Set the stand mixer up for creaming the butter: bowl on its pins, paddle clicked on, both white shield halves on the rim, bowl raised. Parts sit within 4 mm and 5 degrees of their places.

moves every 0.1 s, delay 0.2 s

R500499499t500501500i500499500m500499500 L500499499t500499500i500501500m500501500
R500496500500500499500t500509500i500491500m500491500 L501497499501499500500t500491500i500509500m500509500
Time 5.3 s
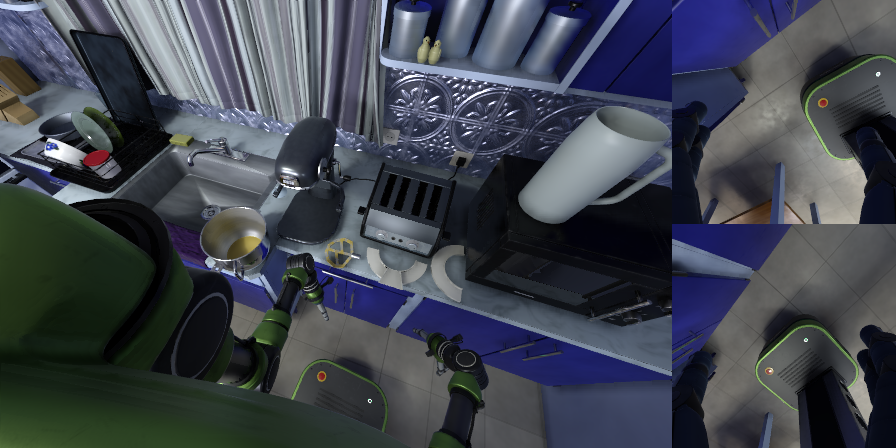C555 R581747284502600506546505411126t500425646i512574647m488574647e540656203 L479747328503600504552502415126t500575645i512426647m488426647e452659262 E523555

R500492502501500498500t500512500i500488500m500488500 L503494499502497499500t500488500i500512500m500512500
R501482506501499496500t500511499i500489499m500489499 L507488499505493498500t500489500i500511500m500511500
R502470510502498493500t500510499i500490499m500490499 L511481498508488496500t500489500i500511500m500511500
R503458514503497490500t500511500i500489500m500489500 L515472498511483495500t500489500i500511500m500511500
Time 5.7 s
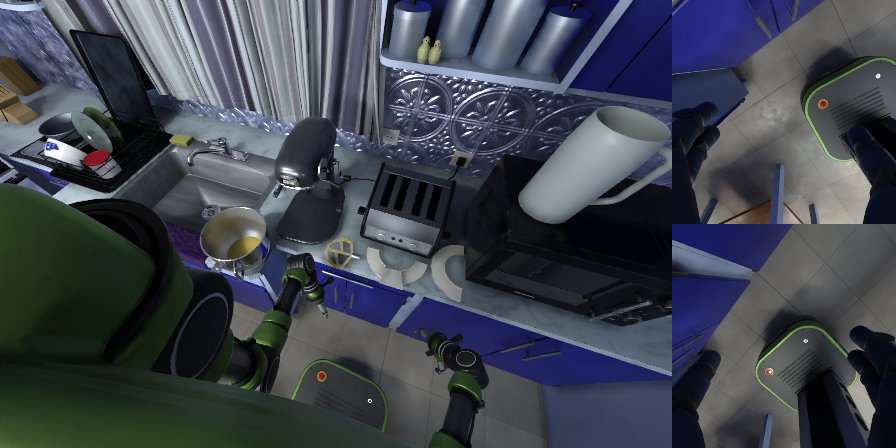C555 R581746284503600507546504411111t500435646i512563647m488563647e540656202 L480746328504600505554503416112t500565646i512436647m488436647e452658261 E523555

R504449517504497488500t500512500i500488500m500488500 L518465497513480494500t500489500i500511500m500511500
R504445519505497487500t500512500i500488500m500488500 L519459496515478493500t500489500i500511500m500511500
R505444520505498486500t500512500i500488500m500488500 L519455496517476492500t500489500i500511500m500511500
R505445522506498485500t500512500i500488500m500488500 L517449495519474490500t500489500i500511500m500511500
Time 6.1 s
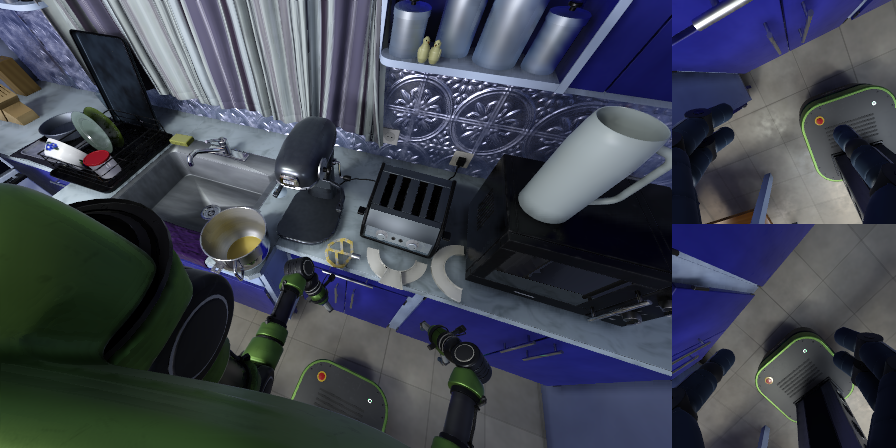C555 R583733289513599510549502413084t500449645i512550647m488550647e540655198 L485738328506598517568509427086t500552646i512449647m488449647e450658252 E523555

R506448524506499485500t500512500i500488500m500488500 L513443496520473489500t500489500i500511500m500511500
R507451527508500484500t500512500i500488500m500488500 L507439496521473487500t500489500i500512500m500512500
R509454530509502484500t500512500i500488500m500488500 L500438496521474486500t500488500i500512500m500512500
R511455535510502482500t500505499i500496499m500496499 L493439496520476486500t500498500i500501500m500501500
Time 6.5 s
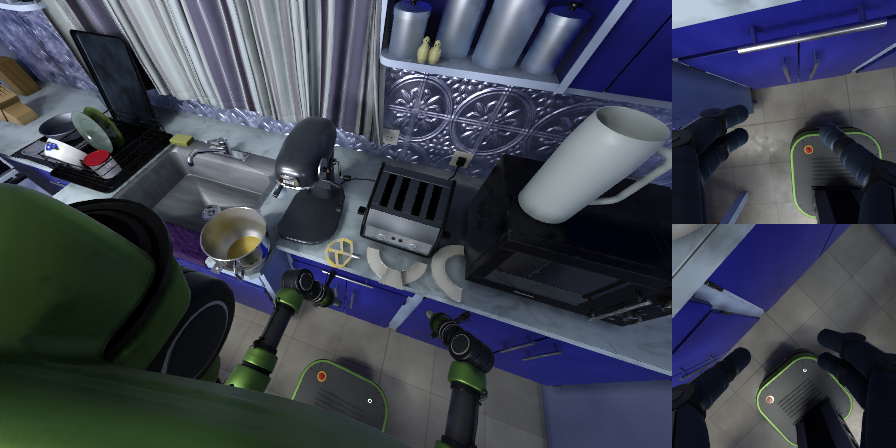C555 R585716296528595516551499414055t500463646i512536647m488536647e541654194 L490722327507592538586514450060t500539646i512462647m488462647e444654237 E523555

R513455539511503481500t500518495i500486497m500486497 L487441497519478487500t500488497i500509498m500509498
R514455543511503480500t500504499i500497499m500497499 L484446498517480488500t500495500i500505500m500505500
R514456544512503480500t500515495i500488497m500488497 L483451498516482489500i500505500m500505500
R512462538510503483500t500494503i500503502m500503502 L484460499513485491500t500492498i500507499m500507499
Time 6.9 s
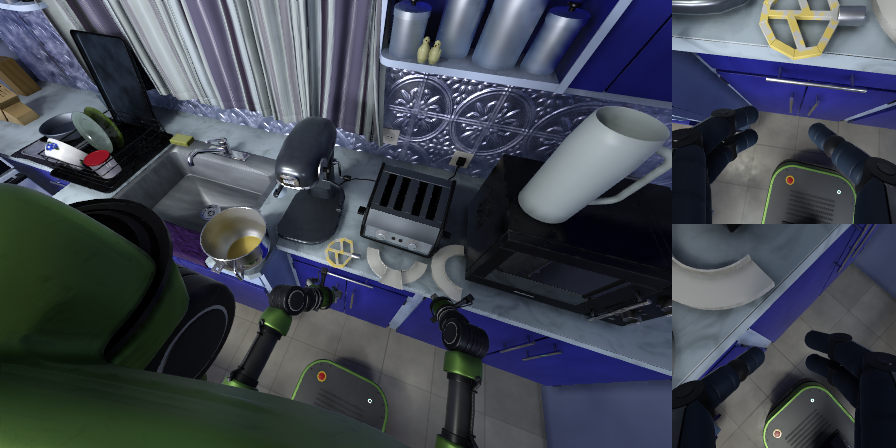C555 R589702307546585524549499413028t500478643i512524645m488524645e546655195 L488703327507581558597508477039t500528645i512471646m488471646e435647222 E523555

R509470530509502487500t500494503i500503502m500503502 L487470499510489494500t500478492i500517495m500517495
R506481519506502491500 L491481500t500501500i500500501m500500501
R503490510 L495490500503497498500i500495502m500495502
hold
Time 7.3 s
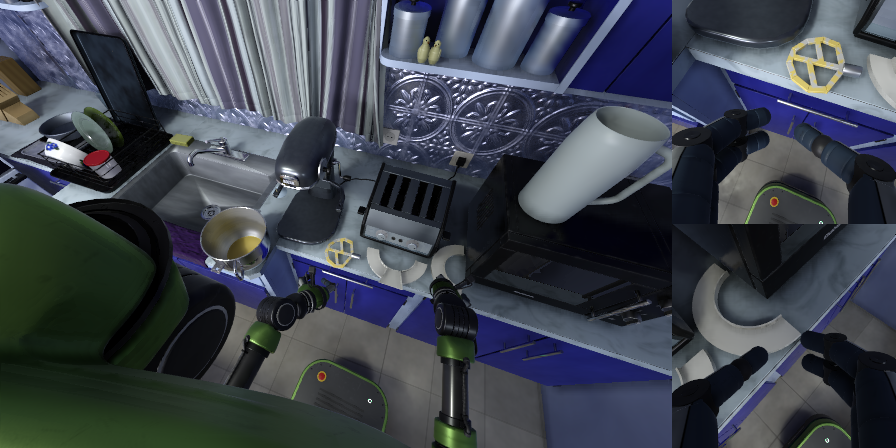C555 R593691319561573531546500411031t500476645i512524646m488524646e550656201 L483691327504572569600501493013t500514641i512483644m488483644e431639211 E523555

hold
hold
hold
B500500501
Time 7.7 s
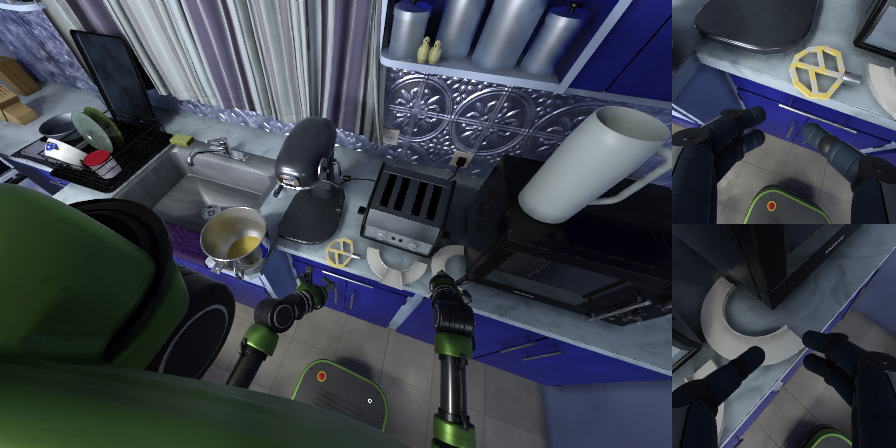C555 R594689321563570532545500411033t500474646i512524647m488524647e551657202 L483689327504571570600500494033t500526645i512476647m488476647e431638209 E523555

B499501508
B498503520
B497505535
B495506548
B494507559
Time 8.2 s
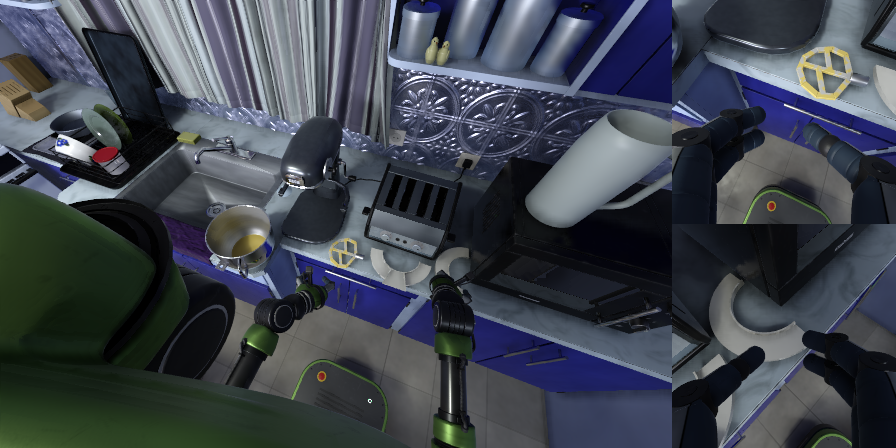C555 R593689321563571532545500411033t500474646i512524647m488524647e550657202 L482689327504571570600500494033t500526645i512476647m488476647e430638210 E523555

B493509568
B493510575
B492510578
B491509579
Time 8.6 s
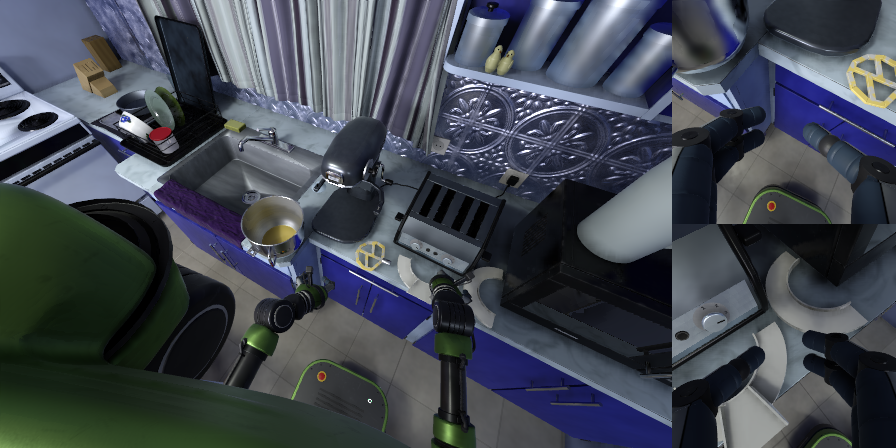C555 R594689320563571532545500411033t500474646i512524647m488524647e551657201 L483689327504571570600500494033t500526645i512476647m488476647e431638211 E523555

B492509577
B493509573
B494508565
B494507555
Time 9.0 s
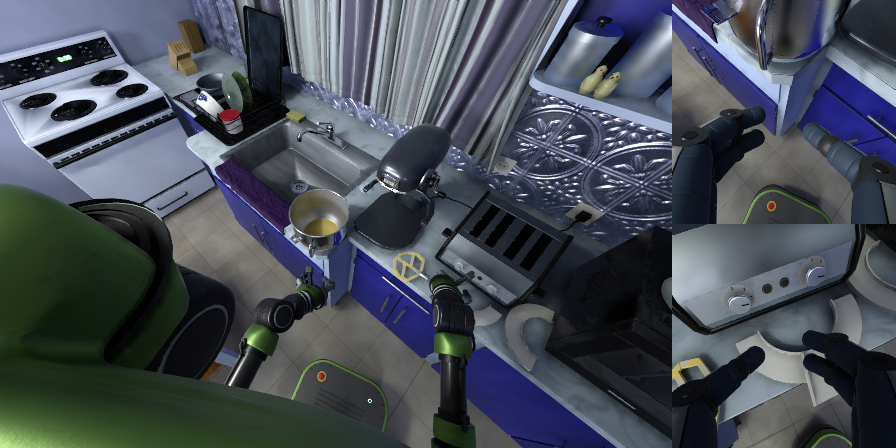C555 R594689320563570532545500411033t500474646i512524647m488524647e551657201 L483689327504571570600500494033t500526645i512476647m488476647e431638211 E523555

B495506543
B497504530
B499502516
hold
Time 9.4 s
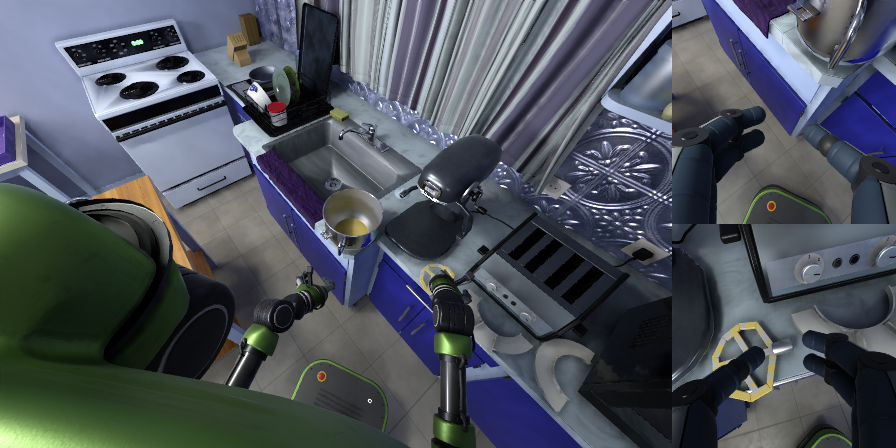C555 R594689320563570532545500411033t500474646i512524647m488524647e551657202 L483689327504571570600499494033t500526645i512476647m488476647e431638210 E523555

hold
hold
hold
hold
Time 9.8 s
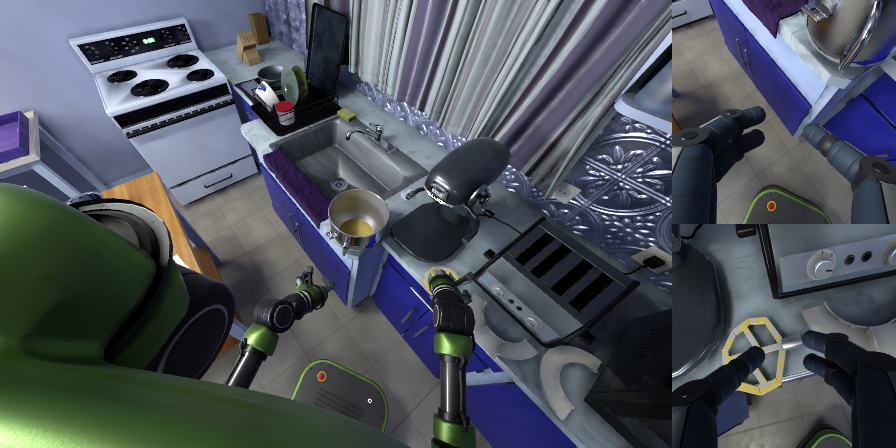C555 R594689320563571532545500411033t500474646i512524647m488524647e551657202 L483689327504571570600500494033t500526645i512476647m488476647e431638209 E523555

L499499500
L500495503500499500500
L502489508500498500500
L505479517500495499500
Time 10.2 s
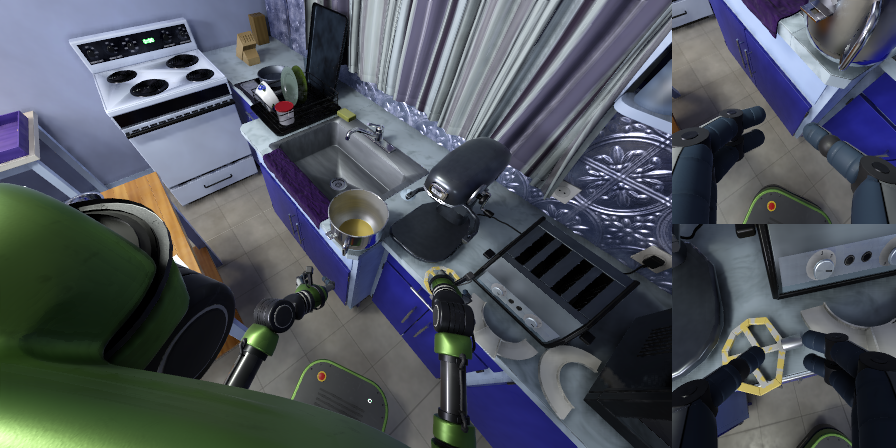C555 R594689320563570532545500411033t500474646i512524647m488524647e551657202 L483689327504571570600500494033t500526645i512476647m488476647e431638209 E523555

L506469527501493499500
L508463537501490498500
L509462546502488498500
L512467554502485497500
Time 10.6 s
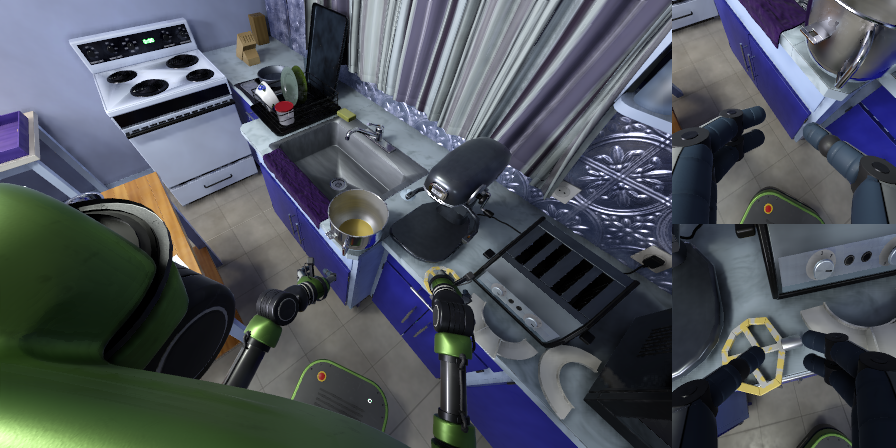C555 R594689321563571532545500411033t500474646i512524647m488524647e551657202 L484683333501571571600499499033t500526645i512476647m488476647e431640213 E523555

L514474560503484497500
L517484566503483497500
L518492570503483498500
L519498569503483498500
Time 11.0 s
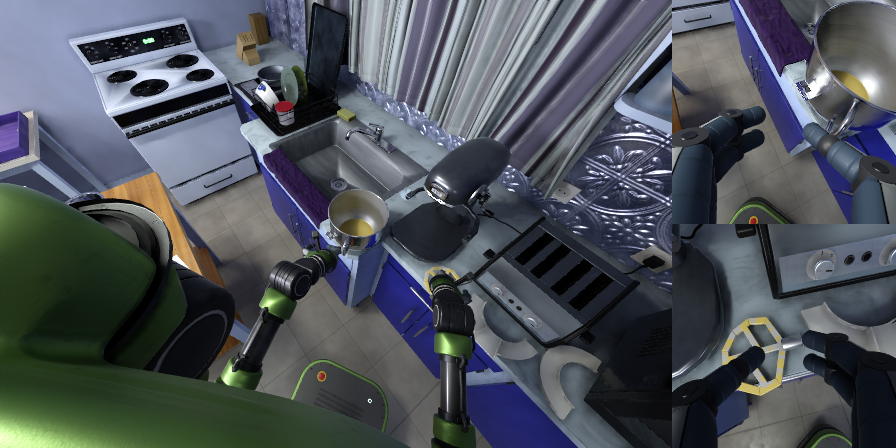C555 R594689320563570532545500411033t500474646i512524647m488524647e551657202 L487673349492569572599496514033t500526645i512476647m488476647e435650228 E523555

L518501564503484498500
L515502550502487499500
L510502535502491499500
L505501519501495500500
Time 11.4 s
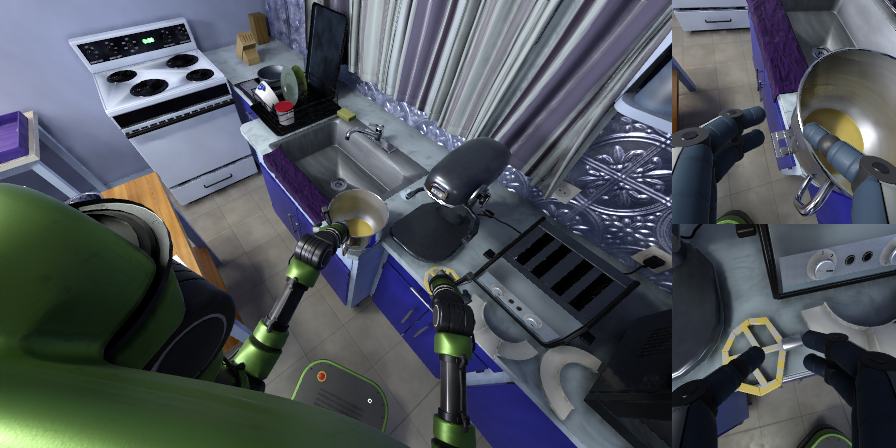C555 R594689320563571532545500411033t500474646i512524647m488524647e551657202 L492672370481568571595493532033t500526645i512476647m488476647e445657249 E523555

L502500508
hold
hold
hold
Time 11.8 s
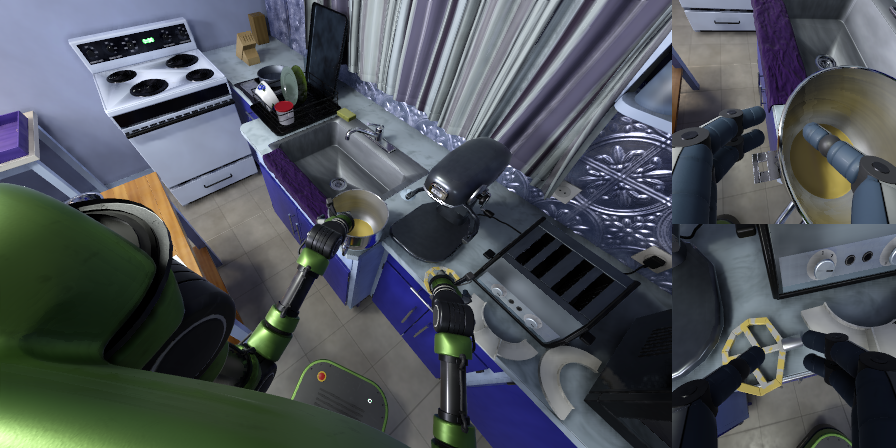C555 R593689320563571532545500411033t500474646i512524647m488524647e551657202 L494673377477567571592493537033t500526645i512476647m488476647e449658258 E523555

hold
L501503501500499500500
L501508502
L502515503500498500500
L502520503500498500500
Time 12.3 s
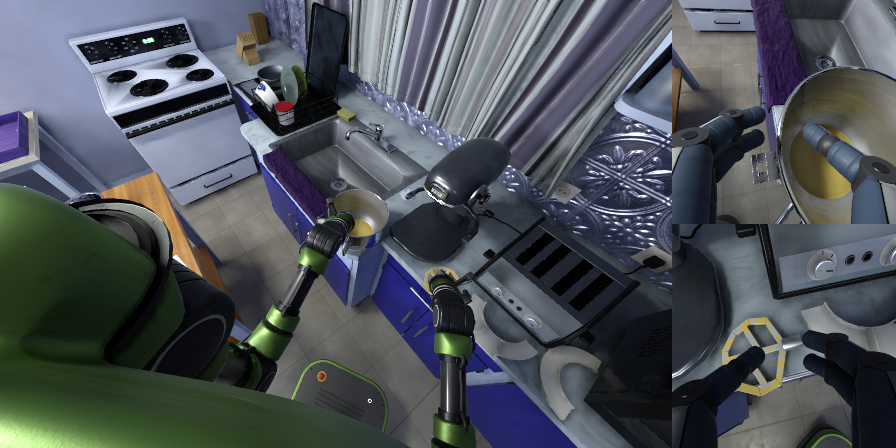C555 R594689320563571532545500411033t500474646i512524647m488524647e551657202 L494673377476567570592493538033t500526645i512476647m488476647e450658259 E523555

L501523502
L501524501
L500521500
L500516499
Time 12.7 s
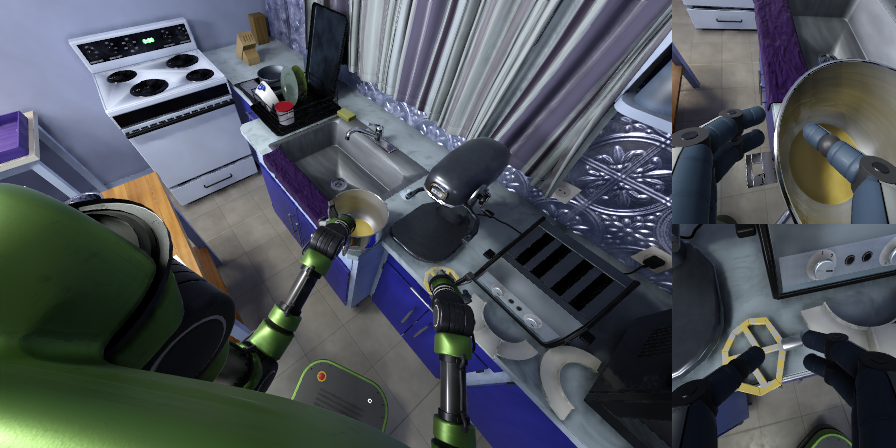C555 R594689320563571532545500411033t500474646i512524647m488524647e551657202 L495678379475567570592493539033t500526645i512476647m488476647e450658259 E523555

L499509499
hold
hold
hold
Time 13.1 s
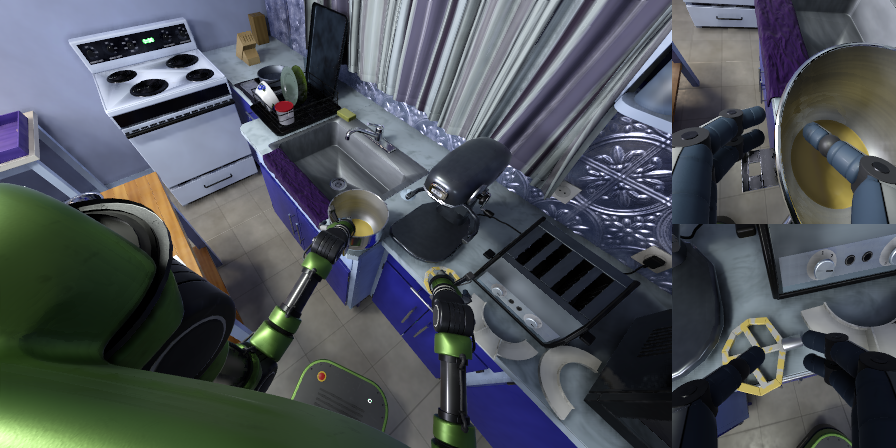C555 R594689320563571532545500411033t500474646i512524647m488524647e551657202 L495684379475567570592493540033t500526645i512476647m488476647e450658259 E523555

hold
L500499499
hold
L500498498
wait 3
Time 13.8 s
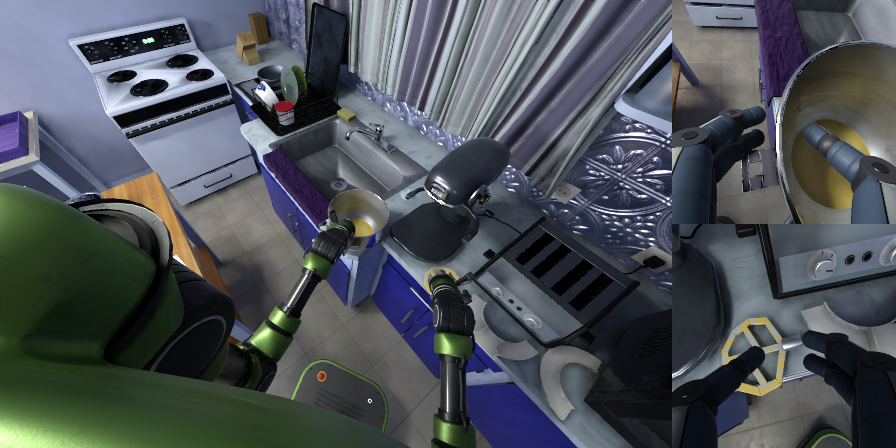C555 R594689320563571532545500411033t500474646i512524647m488524647e551657202 L495685379475567570592493540033t500526645i512476647m488476647e450658259 E523555

Lt500497501i500505500m500505500
Lt500496501i500506500m500506500
Lt500495500i500506500m500506500
Lt500494500i500506500m500506500
Lt500494500i500506500m500506500
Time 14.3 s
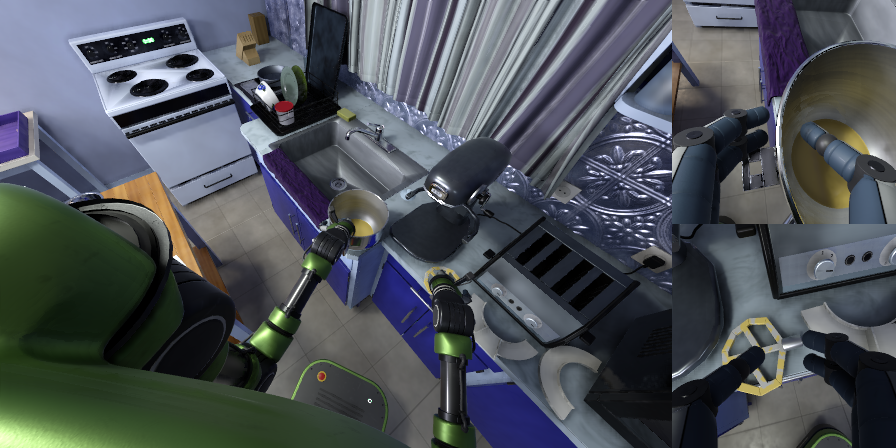C555 R594689320563571532545500411033t500474646i512524647m488524647e551657202 L495684379475567570592493540026t500523646i512480647m488480647e450658259 E523555

Lt500494500i500506500m500506500
Lt500494500i500506500m500506500
Lt500494500i500506500m500506500
Lt500494500i500506500m500506500
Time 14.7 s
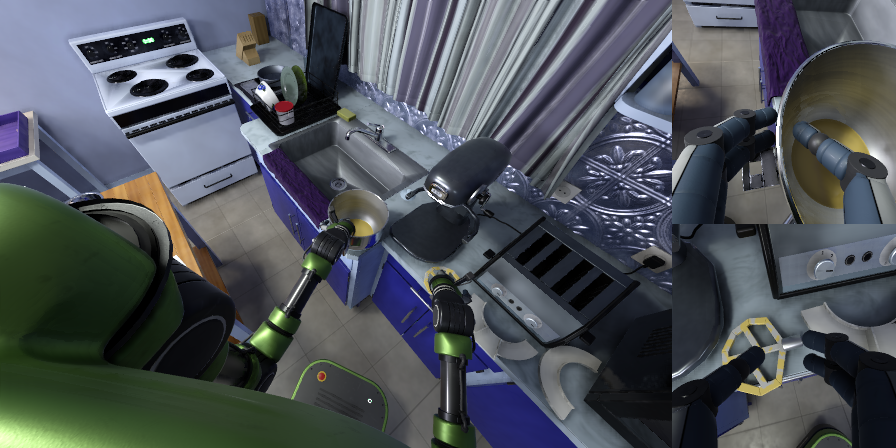C555 R594689320563571532545500411033t500474646i512524647m488524647e551657202 L495684379475567570592493540012t500516646i512486647m488486647e450658259 E523555

Lt500494500i500506500m500506500
R499499500 Lt500494499i500501499m500501499
R496497503500498500500 L500499500t500492496i500508496m500508496
R492495508501495500500 L500499501501502500500t500480488i500518491m500518491
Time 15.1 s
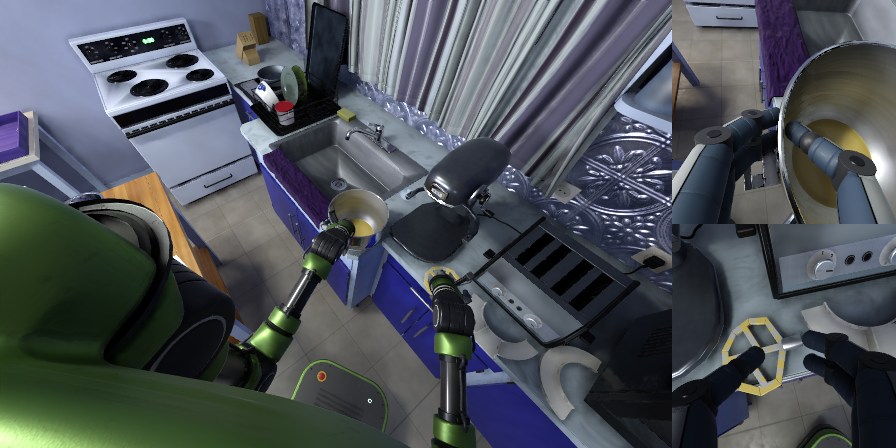C555 R594689320563571532545500411033t500474646i512524647m488524647e551657202 L495684379475567570592493540001t500509646i512491648m488491648e450658259 E523555

R484490517502490500500 L499499502501504500500t500470479i500527485m500527485
R477485525502485500500 L498499504500506500500t500470478i500529483m500529483
R469480534503480500500 L497499506500508500500t500470478
R465478540504477500500 L496499508500510500500
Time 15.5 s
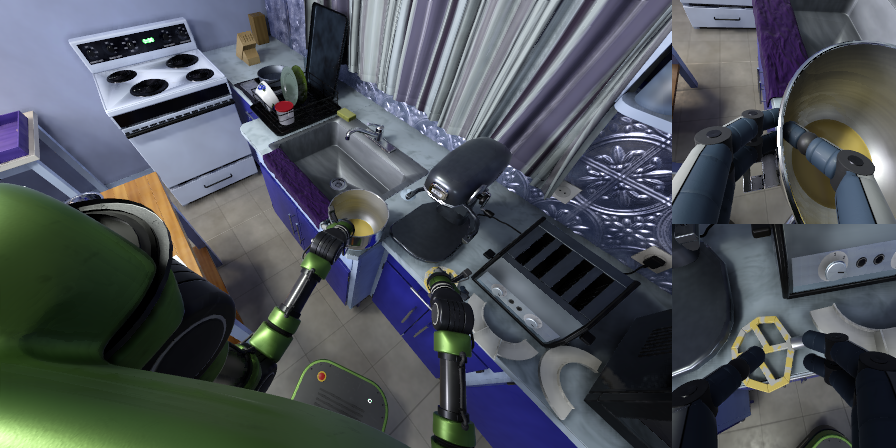C555 R591687324561570536550501414033t500474646i512524647m488524647e551657203 L495685379476567571592493538000t500506644i512492647m488493646e450658258 E523555

R462476544505475500500 L496499509500512500500
R461477545505474500500 L496499510500514499500
R461478547505473500500 L496498511500515499500
R461479548505473500500 L496498512501516499500
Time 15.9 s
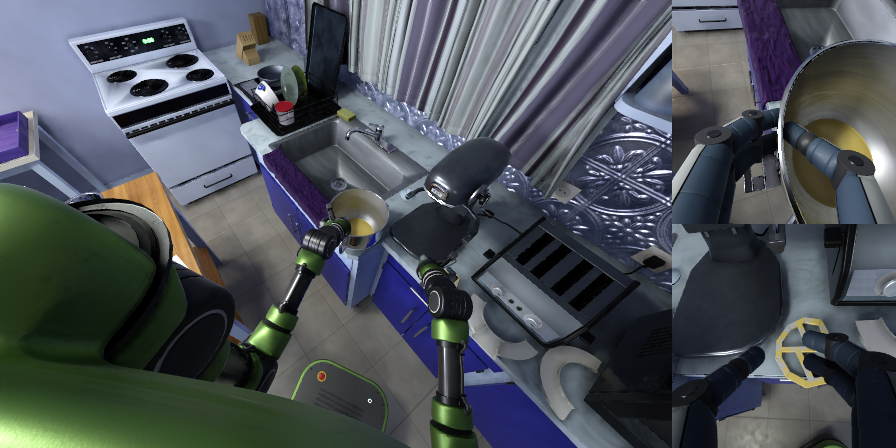C555 R580681336551568552569504428033t500474646i512524647m488524647e553658209 L494685382483567572596493528000t500506644i512492646m488493646e450658259 E523555

R461481550505473501500 L496498513501516500500
R461483551505473501500 L497499513501516500500
R462485552506473502500 L498498513500516500500
R462487553506472502500 L499498513500516500500
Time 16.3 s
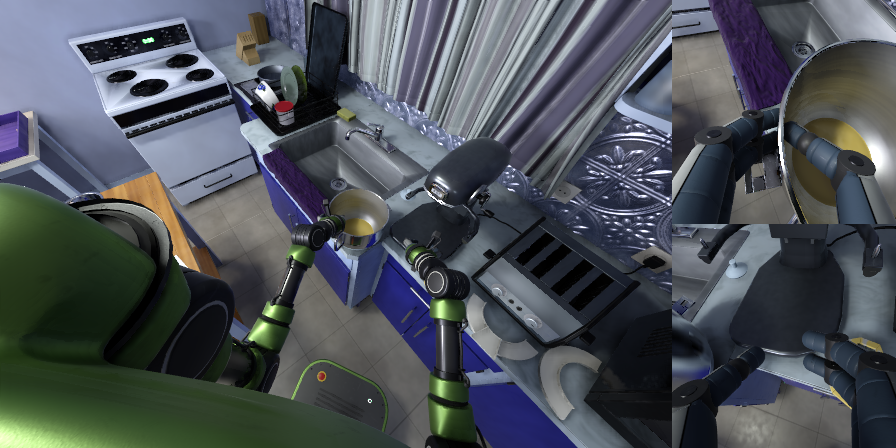C555 R567675352534565568587507450033t500474646i512524647m488524647e554659220 L493685386496567574599493512000t500506644i512492646m488493646e451658260 E523555

R463490553505473503500 L499499512500515500500
R465493552505473503500 L499498511501514500500
R468496548504476503500 L499498509501512499500
R473497542503479502500 L500498507501510499500
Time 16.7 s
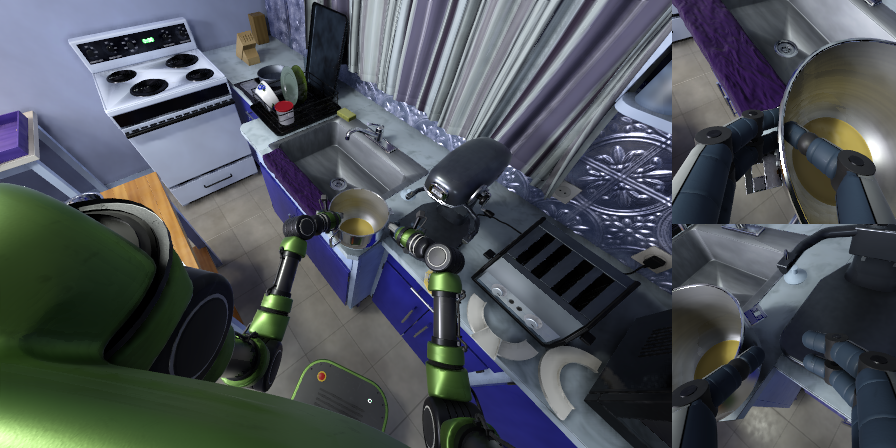C555 R555671369511562578597510478033t500474646i512524647m488524647e556657235 L493685390508567574600493496000t500506644i512492646m488493646e453658265 E523555

R479498532502484502500 L500498504500507500500
R485498522502488501500 L500498502500505500500
R491499511
R496499504
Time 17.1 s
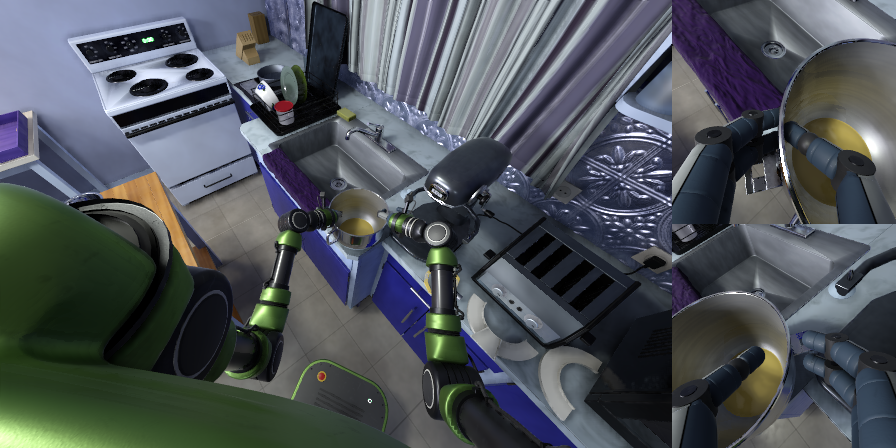C555 R546671382493560580599513500033t500474646i512524647m488524647e558653250 L493685392515567573599493486000t500506644i512492646m488493646e454658268 E523555

hold
L501498498500501500500
hold
hold
hold
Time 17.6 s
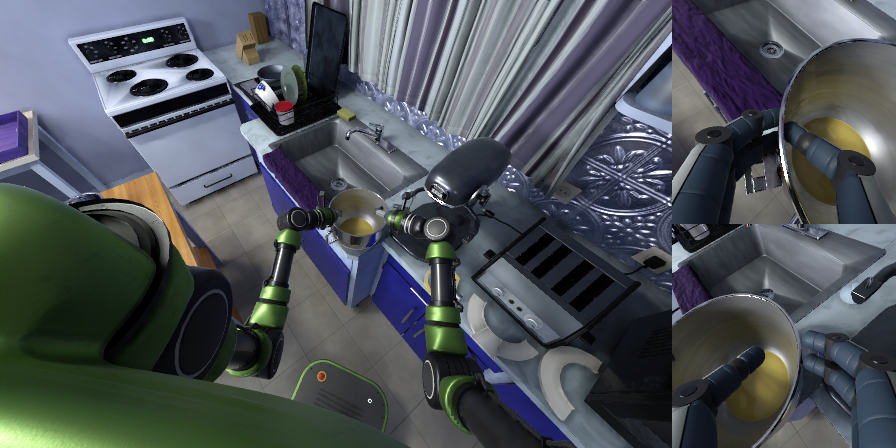C555 R545671384489559580599513504033t500474646i512524647m488524647e558652255 L493684393517567573598493484000t500506644i512492646m488493646e454658270 E523555

hold
R501499498
R501499497
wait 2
R501499498
hold
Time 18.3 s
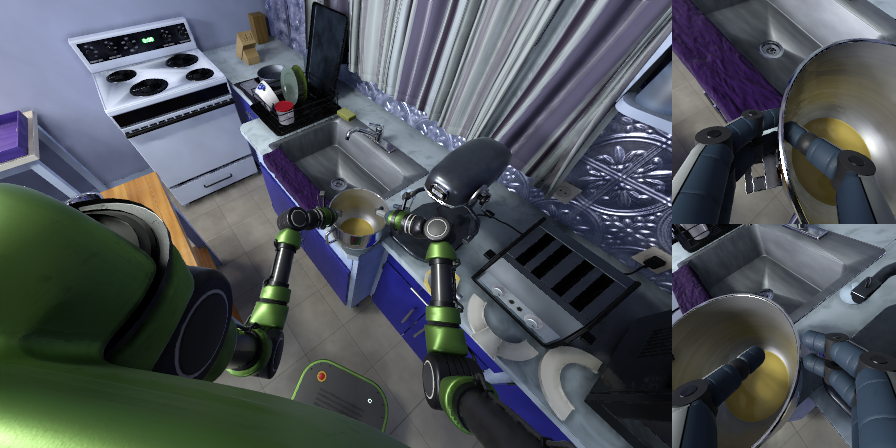C555 R545671384489559580599513504033t500474646i512524647m488524647e558652254 L493684393517567573598493484000t500506644i512492646m488493646e454658270 E523555

hold
Lt500484491i500515493m500515493
Lt500501500i500501500m500501500
Lt500501500i500499500m500499500
Lt500502500i500497500m500497500
Lt500503499i500497499m500497499
Lt500508500i500493499m500492499
Lt500516501i500485500m500485500
Li500487500
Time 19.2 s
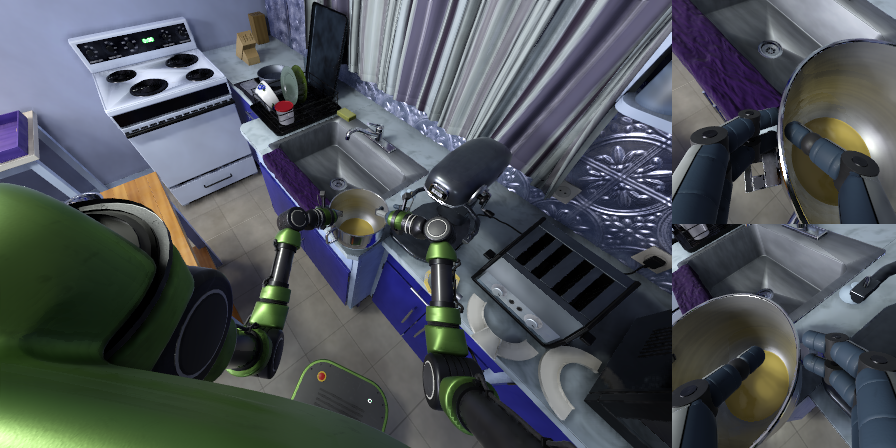C555 R545671384489559580599513504033t500474646i512524647m488524647e558652254 L493684393517567573598493484003t500510644i512489647m488490647e454658270 E523555

hold
Li500497500
hold
hold
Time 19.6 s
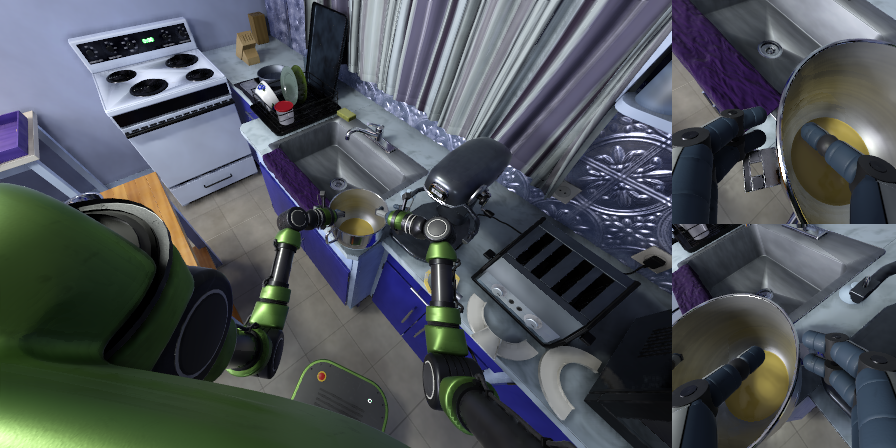C555 R545671384489559580599513504033t500474646i512524647m488524647e558652255 L493684393517567573598493484032t500525645i512476646m488476647e454658270 E523555

L500497499
L500494499
L500486498
L500478498
L500471494500497500500
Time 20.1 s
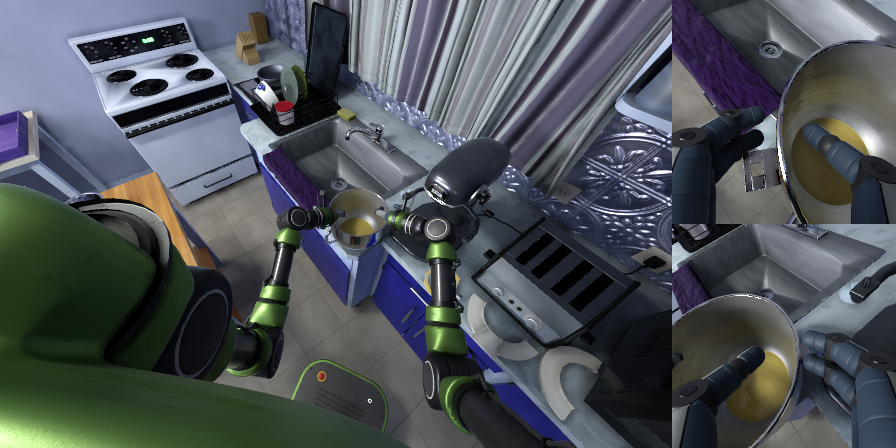C555 R545671384489559580599513504033t500474646i512524647m488524647e558652255 L493684393517567573598493484034t500526645i512475646m488475647e454658270 E523555

L500467488501494499500
L501470480502489498500
L501476473503484497500
L503484470505481497500
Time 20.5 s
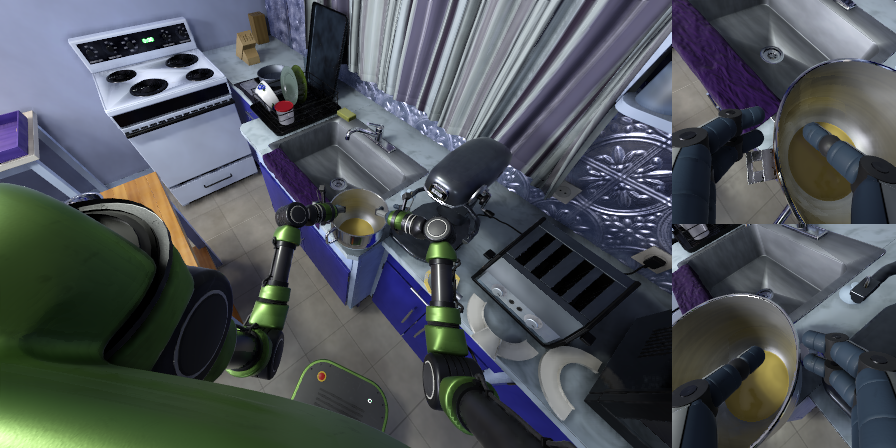C555 R545671384489559580599513504033t500474646i512524647m488524647e558652254 L493675391515566573599492487034t500526645i512475646m488475647e454658270 E523555

L504491472506481496500
L504496478506484496500
L504499485506488496500
L503501491505492497500
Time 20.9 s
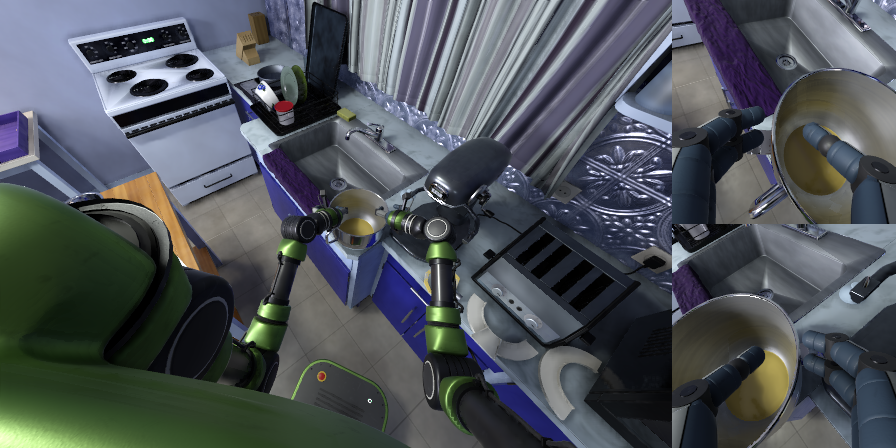C555 R545671384489559580599513504033t500474646i512524647m488524647e558652255 L494671383502563578599489506034t500526645i512475646m488475647e452658260 E523555

hold
hold
hold
hold
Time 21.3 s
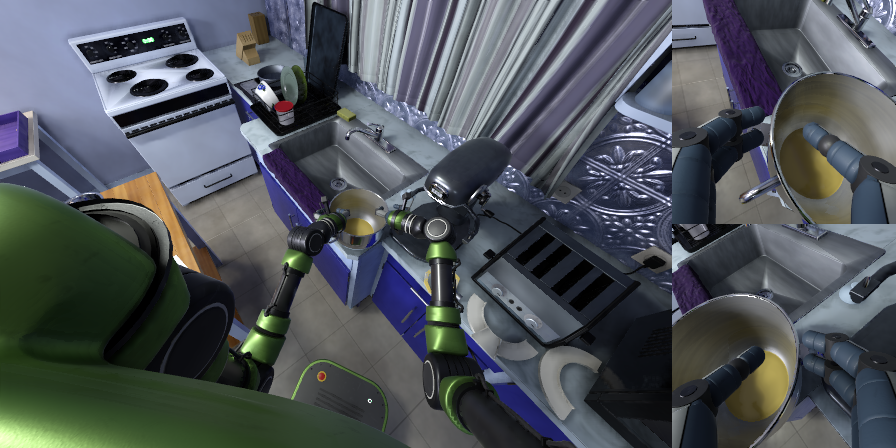C555 R545671384489559580599513504033t500474646i512524647m488524647e558652255 L494671381497559581598486514034t500526645i512475646m488475647e449658254 E523555

hold
hold
R500499499
L500500498
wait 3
R500502500500499500500 L500503500
R501506503500498500500 L500507500
R502513506500496500500 L500514501499501501500
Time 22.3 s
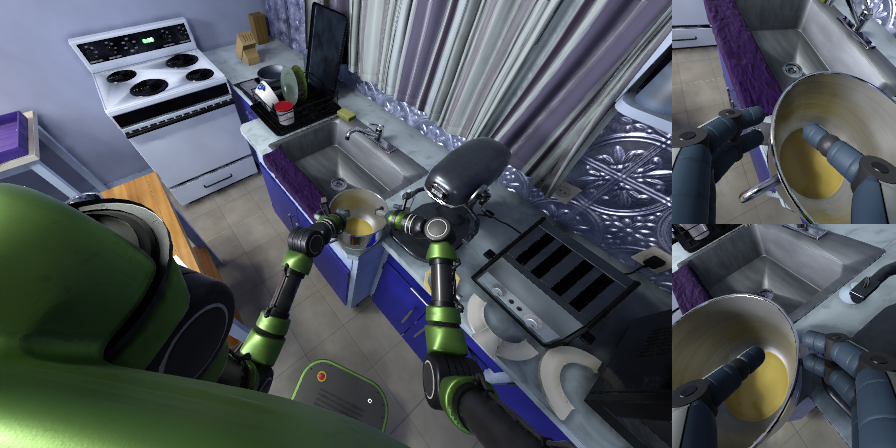C555 R545671384489559580599513504033t500474646i512524647m488524647e558652255 L494671380497559581598486514034t500526645i512475646m488475647e449658253 E523555

R502519507499495501500 L500519502
R502522507 L500522502
R501523505 L500523502
R500523503500499500500 L500522501
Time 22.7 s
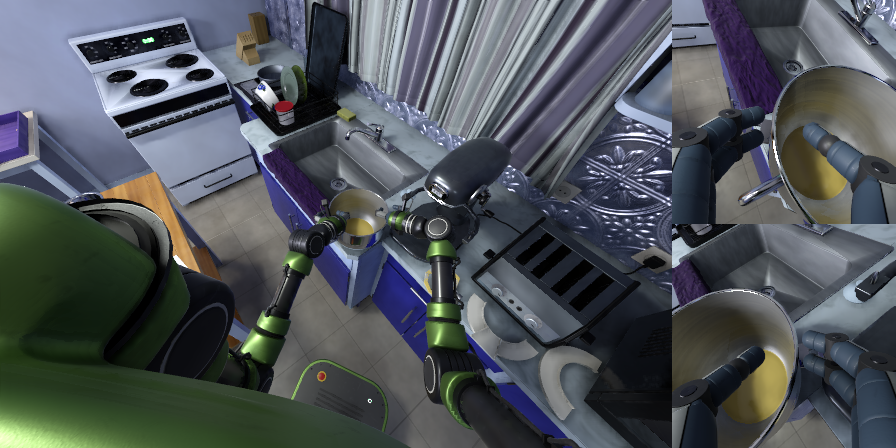C555 R545675386486559579599513508033t500474646i512524647m488524647e559651257 L494675381497559580598487513034t500526645i512475646m488475647e449658254 E523555

R500521501 L500521500
R500517500 L500517499
R500512499 L500512499
R500507499 L500507499
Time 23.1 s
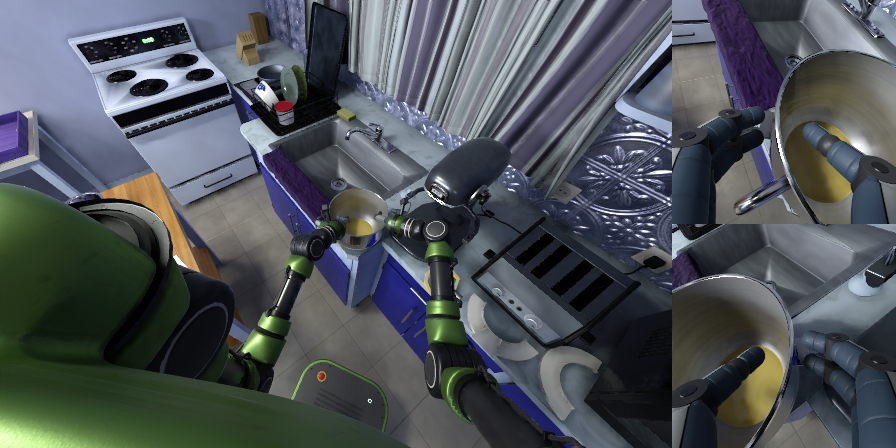C555 R545682387484559579599514509033t500474646i512524647m488524647e560650259 L494682382497560580598487513034t500526645i512475646m488475647e449658253 E523555

hold
hold
hold
hold
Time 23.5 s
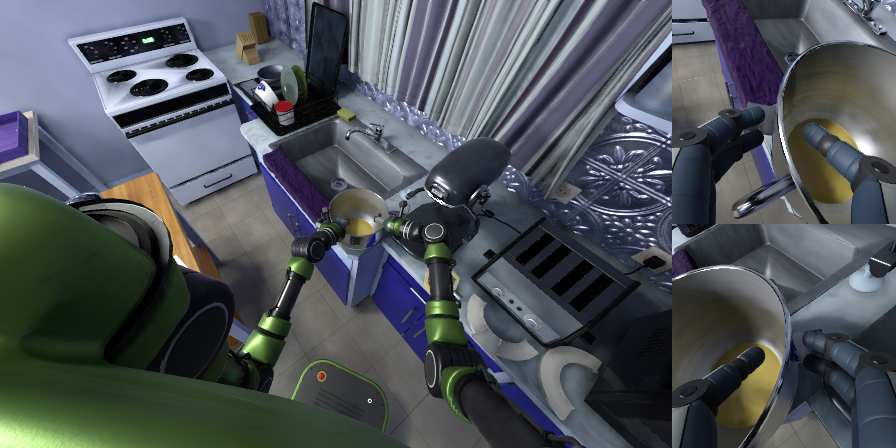C555 R545685387484559579599514509033t500474646i512524647m488524647e560650259 L495685382497560580598487513034t500526645i512475646m488475647e449658253 E523555

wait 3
R499499499
hold
hold
Rt500506500i500495500m500495500 Lt500495500i500504500m500505500
hold
Rt500506500i500495500m500495500 Lt500495500i500505500m500505500
Rt500506500i500495500m500495500 Lt500495500i500504500m500505500
Rt500506500i500495500m500495500 Lt500495500i500504500m500505500
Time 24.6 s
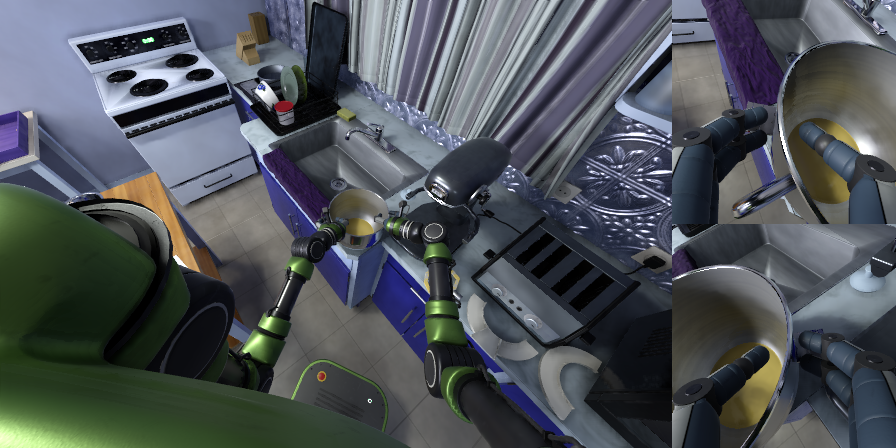C555 R545685387484559579599514509024t500479646i512521647m488521647e560650259 L495685382497560580598487513026t500522645i512478646m488479647e449658253 E523555

Rt500506500i500495500m500495500 Lt500495500i500504500m500505500
Rt500506500i500495500m500495500 Lt500495500i500504500m500505500
R500499499t500506500i500495500m500495500 Lt500495500i500504500m500505500
Rt500506500i500495500m500495500 Lt500495500i500505500m500505500
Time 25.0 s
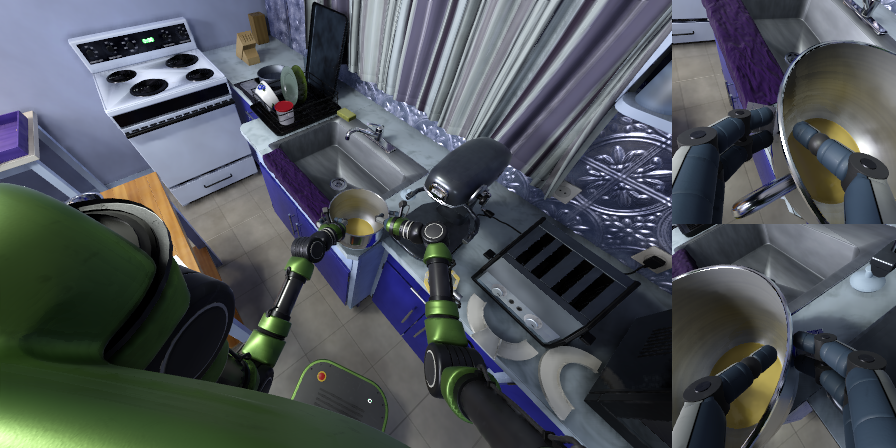C555 R545685388484559579599514509012t500486646i512515647m488515647e560650259 L495685382497560580598487513015t500516645i512483646m488484647e449658253 E523555

Rt500506500i500499500m500495500 Lt500495500i500505500m500505500
Rt500504498i500496499m500497499 Lt500495500i500505500m500505500
Rt500513492i500488494m500489494 Lt500495500i500505500m500501500
Rt500524484i500478489m500479489 Lt500498499i500502499m500504498
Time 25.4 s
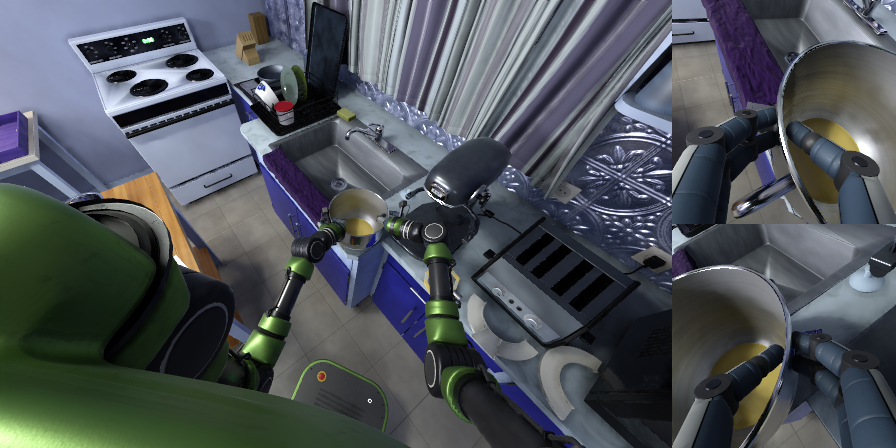C555 R545685388484559579599514509002t500493646i512512647m488511647e559650259 L494685382497560580598487513005t500510645i512488647m488489647e449658253 E523555

Rt500529478i500473485m500473485 Lt500487493i500511495m500513494
Rt500528479 Lt500476484i500520489m500523488
Ri500473486 Lt500469477i500526485m500528484
R499497498 L500497499t500471479
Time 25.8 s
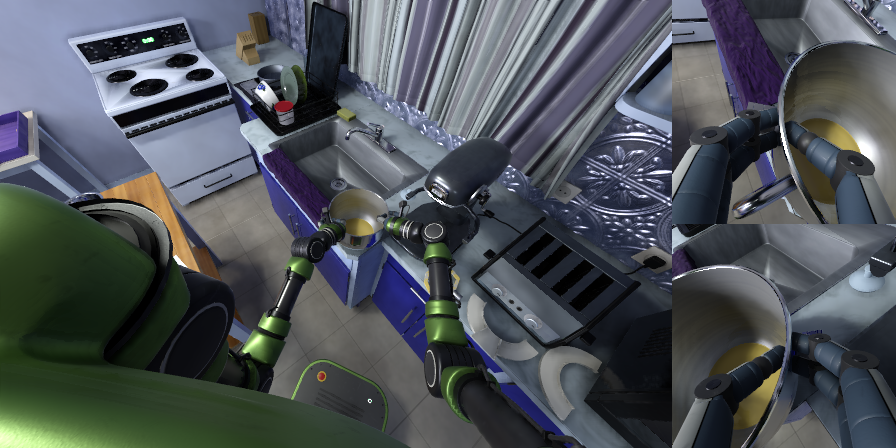C555 R545685388485559579599514509000t500496643i512510646m488510646e559650259 L494685382497560580598487513000t500506644i512490646m488491646e449658253 E523555

R499494498t500528480 L500495499t500471479
R500489498 L500489499
R500482499 L500482499
R500478498 L500478498
R500477498 L500477498
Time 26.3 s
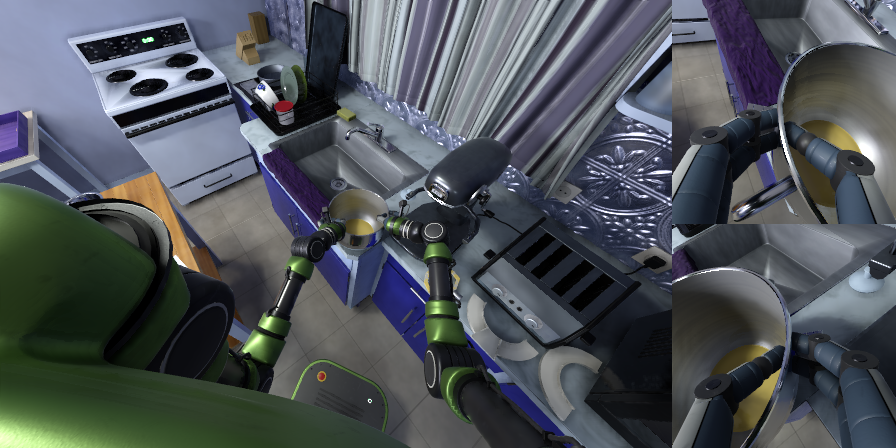C555 R545684387485560579599514509000t500496643i512510646m488510646e559650259 L494684381497560580598487513000t500505643i512491645m488491646e449658253 E523555

R500482497 L500482497
R500488498 L500487498
hold
hold
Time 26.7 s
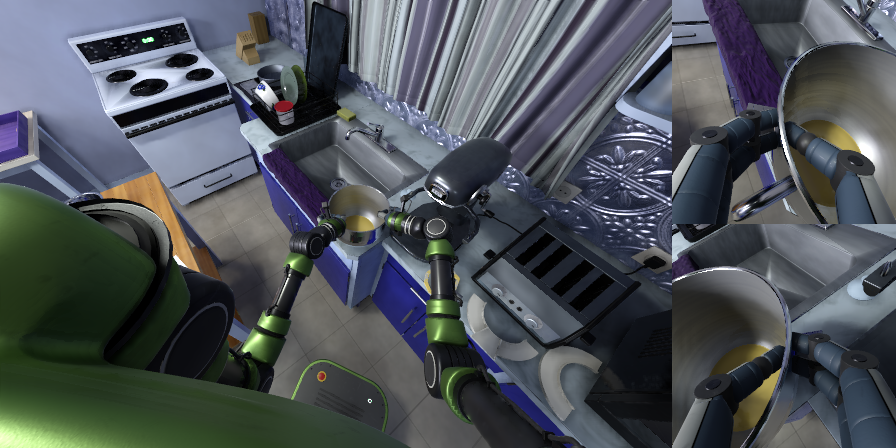C555 R545678387485559579599514509000t500496643i512510646m488510646e559650259 L494678381497560580598487513000t500505643i512491645m488491646e449658253 E523555

hold
hold
hold
hold
L501497498501501499500
